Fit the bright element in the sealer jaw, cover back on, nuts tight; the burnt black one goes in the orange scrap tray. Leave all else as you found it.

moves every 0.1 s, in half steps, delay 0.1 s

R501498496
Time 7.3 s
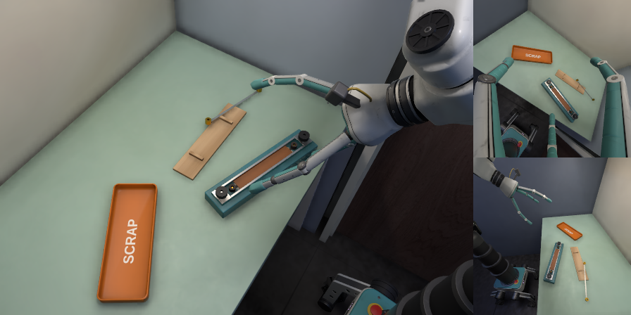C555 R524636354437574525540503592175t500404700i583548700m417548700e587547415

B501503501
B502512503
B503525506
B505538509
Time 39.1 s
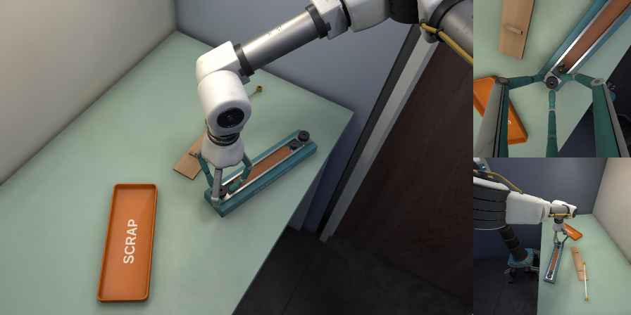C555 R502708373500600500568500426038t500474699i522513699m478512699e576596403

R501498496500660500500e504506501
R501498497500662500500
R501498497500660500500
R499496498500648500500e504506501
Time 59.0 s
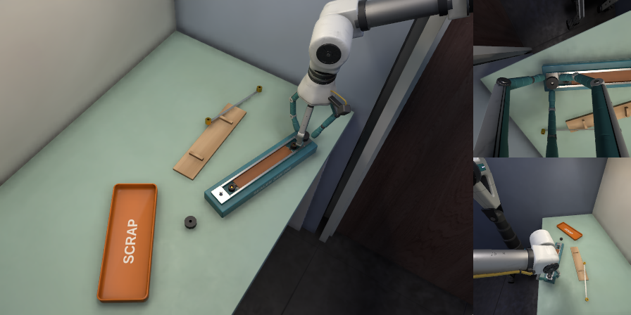C555 R552709415500600500401500490035t500476700i520512700m479512700e630593402

Rt500505500i495497500m505498500
R499496498500494500500t500505500i495497500m504497500
R501496497500494500500t500505500i495497500m504497500
R501498497500492500500t500504498i495497498m505497498
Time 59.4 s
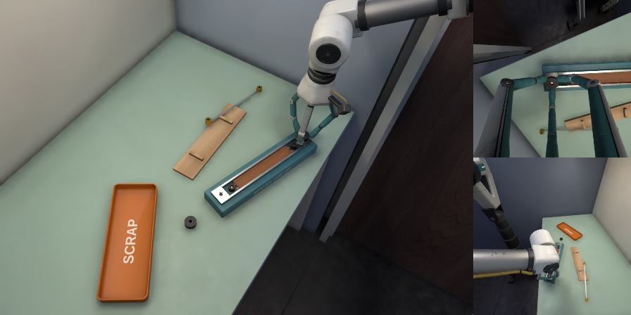C555 R552709415500600500401500488025t500481700i516509700m483510700e630593402

R501498497500492500500t500511496i486492494m514493495
R501498497500486500500t500517493i479487490m522488490
R501496497500466500500t500518494i477486490m523487490
R501496497500446500500t500517494
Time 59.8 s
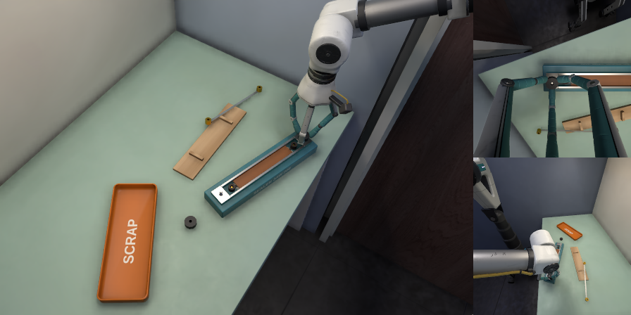C555 R552709415500600500402500482021t500483699i514509699m485509699e630593402

R501496497500434500500i478485490
R501496497500436500500m524489491
R499496498500454500500
hold
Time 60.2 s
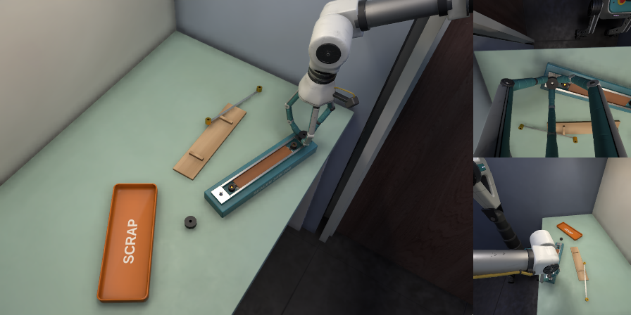C555 R552709415500600500413500451021t500484699i514509699m484508699e630593402

R501496496
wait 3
Ri478485490m524490491
hold
R501494496
hold
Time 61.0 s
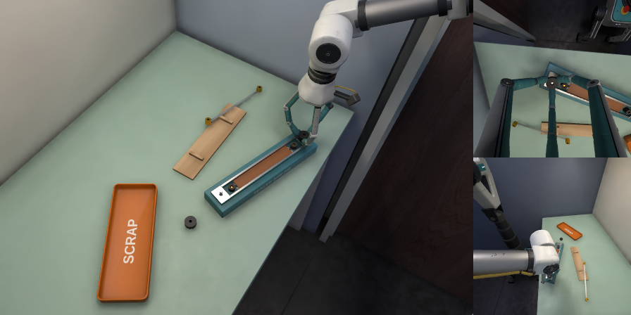C555 R552709415500600500416500445021t500484699i514509699m485509699e630594402

hold
R501494496500452500500
R501494496500404500500
R501494496500364500500t500513496i481487492m520490493e498498501
R501494496500348500500t500511497i485489493m516492494
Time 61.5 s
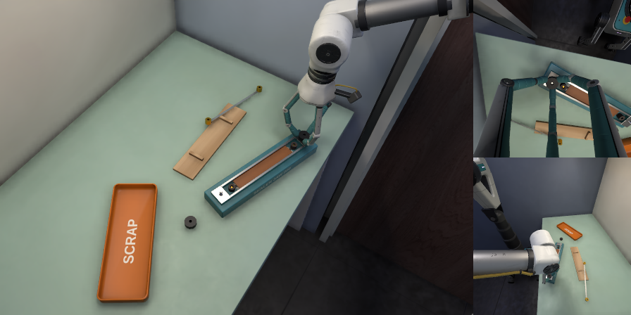C555 R552709415500600500428500430021t500483699i514509699m486510699e630594402

R501494496501342502500
R501494497501340502500t500512496i483488492m517491493
R501494497500340500500t500514495i481487491m519490492
R501494497502338499500t500516495i479486491m522489491
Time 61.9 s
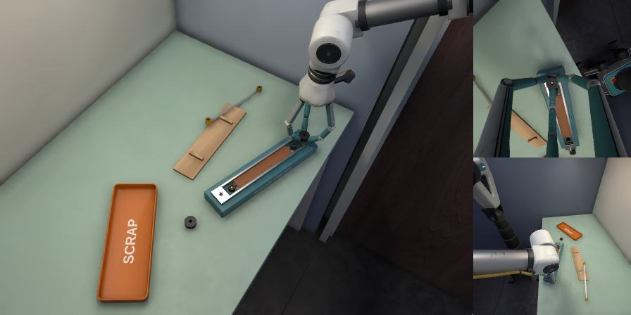C555 R552709415500600500503500400022t500483699i514508699m485510699e630593402

R499494498502338499500t500517494i478486490m523488490e499494503
R501494497500338500500
R499494498500340500500i478485490
R499494498500340500500
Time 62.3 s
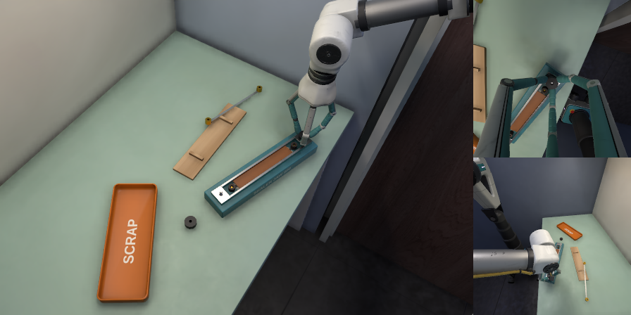C555 R552709415500600500578500438021t500483699i514509699m486510699e630593402

R501494497500338500500
R501494496500338500500
R501494496500338500500
R501494496500340500500e498498501
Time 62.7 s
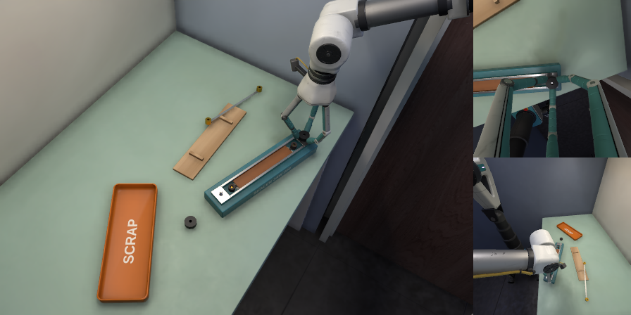C555 R552709415500600500598500519021t500483699i514509699m486510699e630593402

R501494496500340500500
R501494496500338500500t500516495m521487491
R501494497500338500500
R501494497500338500500
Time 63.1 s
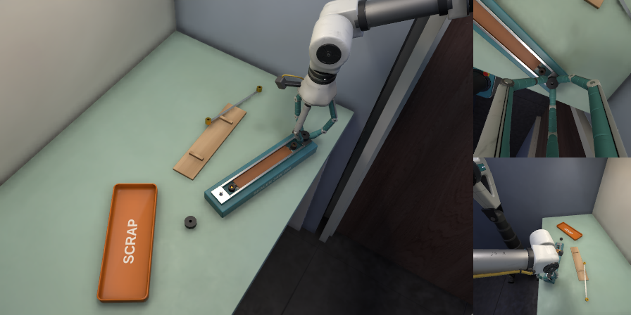C555 R552709415500600500549500587021t500483699i514509699m486510699e630593402

R501494496500338500500
R501494496500342500500e496498501
R501494496500354500500
R501494496500372500500
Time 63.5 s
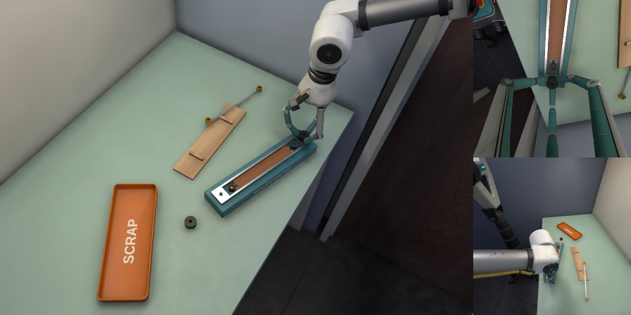C555 R552709415500600500465500594021t500483699i514509699m485509699e630593402

R501494497500412500500t500514496i482487492m518489493
R501494497500450500500t500511497i485488494m515490494
hold
Rm515491494
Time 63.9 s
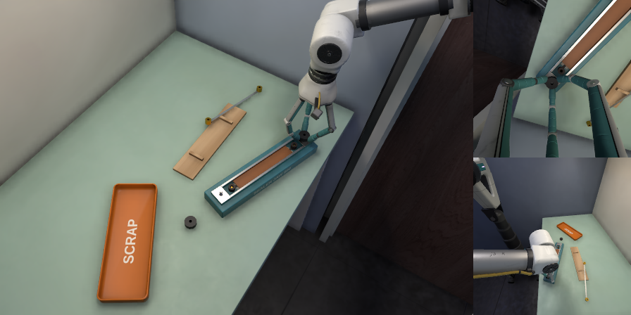C555 R552709415500600500421500561022t500483699i514508699m485509699e630593402

Ri484489493
hold
Rt500509497i488492495m512494496
Rt500503499i496497499m504498499
Rt500499500i501500500m499500500
R501494496500502500500t500499500i501500500m499500500
R501494496500504500500t500498500i501501500m499501500
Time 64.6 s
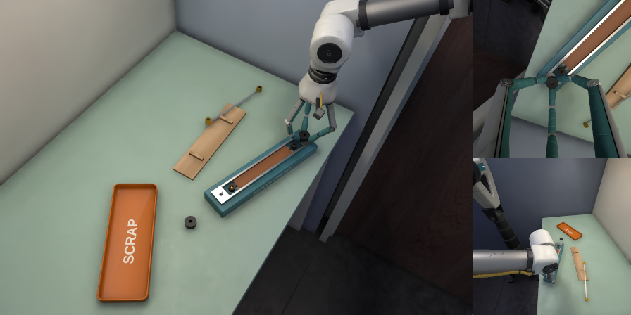C555 R552708415500600500419500559025t500481699i516509700m484510700e630593402

R499496496500506500500t500498500i502501500m498501500
R499496498500514500500t500495500i505503500m495503500
R501498497500552500500
R501498497500596500500t500497500
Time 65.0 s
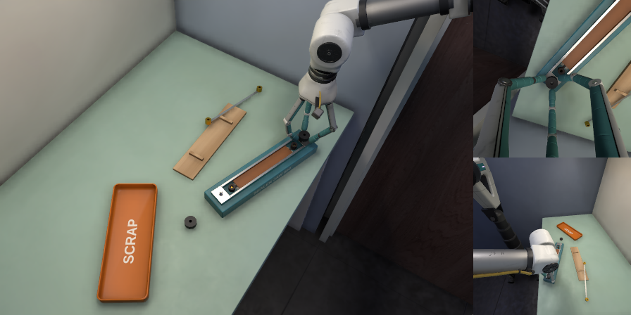C555 R552708415500600500422500563033t500477699i520511700m480512700e630593402

R501498497500632500500
R501496497500650500500t500499500
R501496497500658500500e494500502
R501498496500660500500
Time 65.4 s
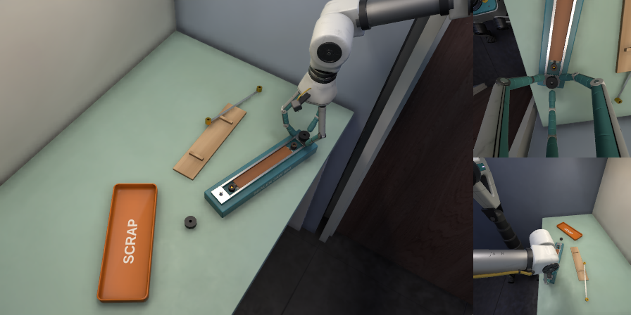C555 R552708415500600500479500598038t500475699i521512700m478513700e630593402

R499498496502662499500
R499498496502662499500
R501498497500662500500
R501496497500662500500
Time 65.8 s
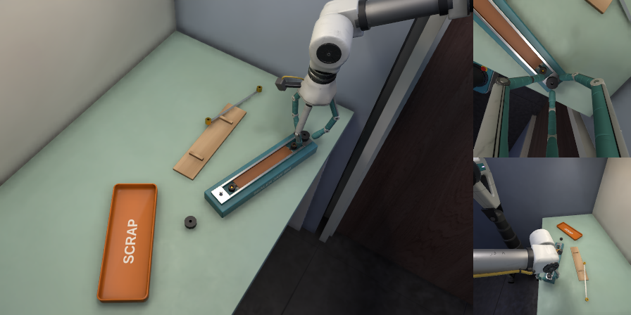C555 R552708415500600500561500579038t500475699i521512700m478513700e630593402

R501496497500662500500e501496502
R501496497500660500500
R499496498502660499500
R501498496500662500500
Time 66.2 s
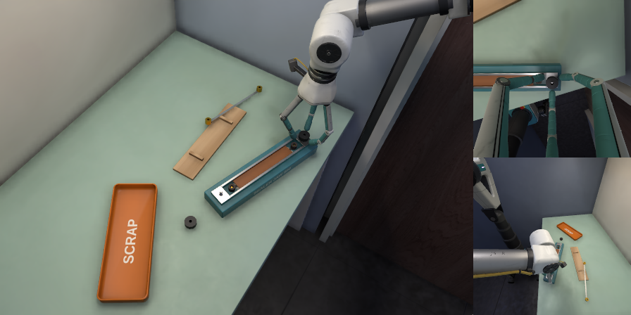C555 R552708415500600500600500505038t500475699i521512700m478513700e630593402

R501498496500662500500
R501498496500662500500
R501498497502662499500
R499496498502662499500e498498501
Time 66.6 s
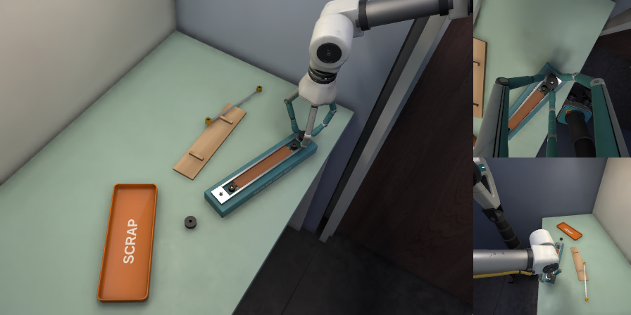C555 R552708415500600500568500427038t500475699i521512700m478513700e630593402

R501498497500660500500
R499498498500660500500
R501498497500660500500
R501498497500662500500
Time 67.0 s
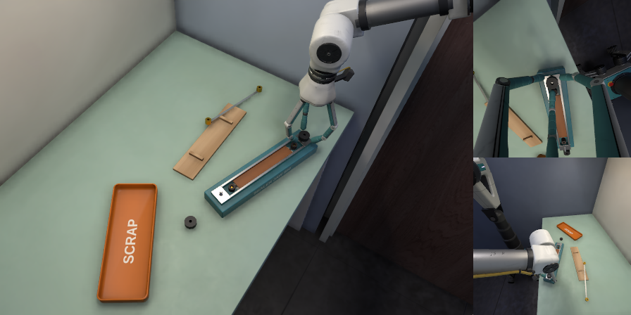C555 R552708415500600500488500401038t500475699i521512700m478513700e630593402

R501496497500662500500
R501498496500660500500e496500501
R499496496500646500500
R499496496500628500500
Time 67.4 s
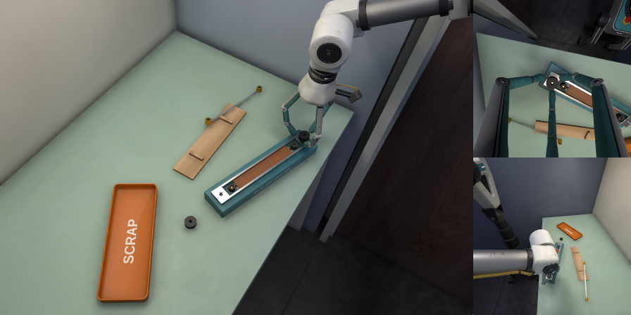C555 R552708415500600500417500444038t500475699i521512700m478513700e630594402

R501498497500588500500
hold
hold
hold
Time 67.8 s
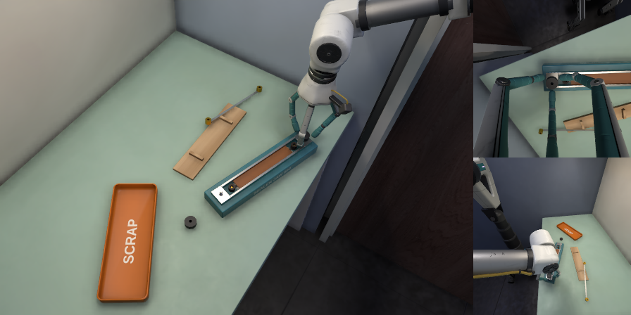C555 R552709415500600500401500488038t500475699i521512700m478513700e630593402

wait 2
Rt500502500i497498499m503498499
R501496496502498499500t500505500i495497499m505497499
R501498496502496499500i495497500m504497500
R499498496500492500500t500505500i496498500m503498500
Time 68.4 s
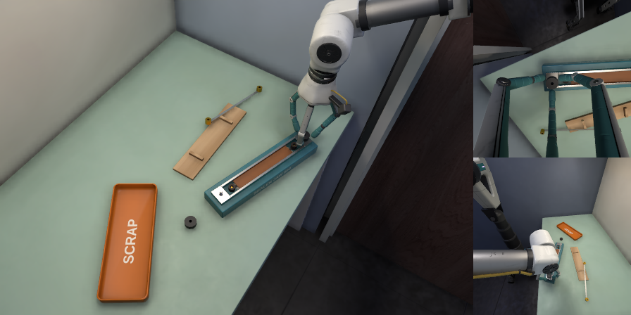C555 R552709415500600500401500489032t500477699i519511699m481511699e630593402

R499498496500488500500t500505500i496498500m503498500
R501498497500478500500i496497500m504498500
R501496497500442500500t500501500i498499500m501500500
R501496497500400500500t500507498i491495497m509496497
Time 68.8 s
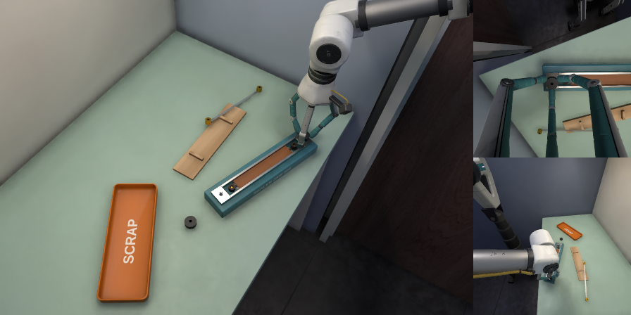C555 R552709415500600500401500483025t500482700i515509700m483509700e630593402

R501498497500366500500t500513495i484490493m517491493
R499498498500350500500t500516494i480487491m521489492e499494503
R499496498500344500500
R499496498500342500500i481486491m520489492
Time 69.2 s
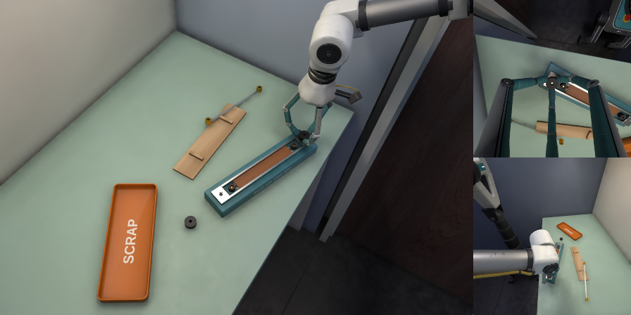C555 R552709415500600500429500430022t500483699i514509699m484509699e630594402

R499496496500340500500
R501496496500340500500
R501496496500340500500
R499496498500340500500
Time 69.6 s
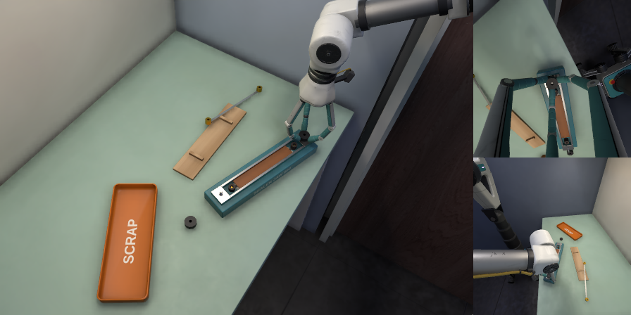C555 R552709415500600500506500400021t500483699i514509699m485509699e630593402

R499496498500340500500
R501496497500340500500e498498501
R501496496501340502500
R499496496501340502500
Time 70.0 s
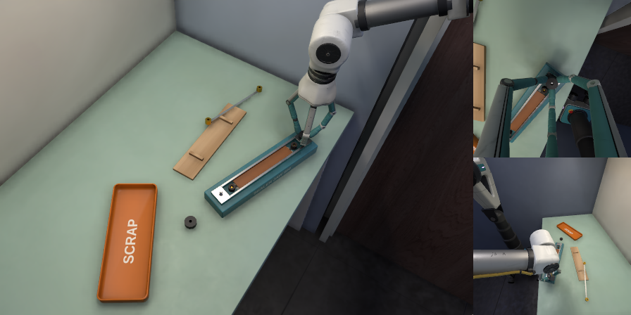C555 R552709415501600500579499439021t500483699i514509699m485509699e630594402

R501496496500340500500i482485491
R501496496500340500500
R499496496500340500500
R501496496500340500500e496498501
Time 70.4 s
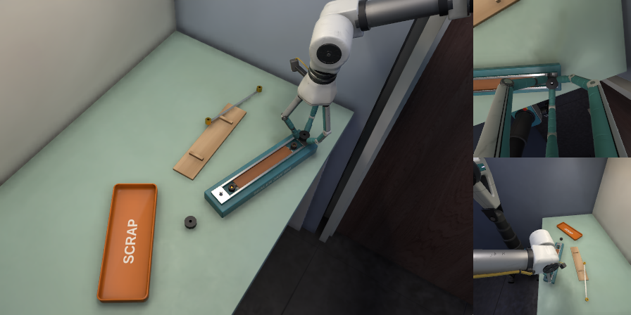C555 R552709415500600500598500521021t500483699i514509699m485509699e630593402

R501496496500340500500
R501496496500340500500
R501496497500340500500
R501496497500340500500
